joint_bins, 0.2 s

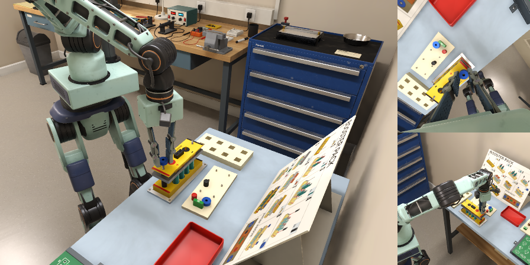R joints 43 49 60 97 -47 63 -138, 543 -21 984, 0 0 -100, -18 -98 0, 24. Torso joints 403. Base. Camera 1076 -355 1488, -63 54 -56, 64 77 3

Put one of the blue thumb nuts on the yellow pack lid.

128 128 128 129 127 127 128 26 128 128 128 128
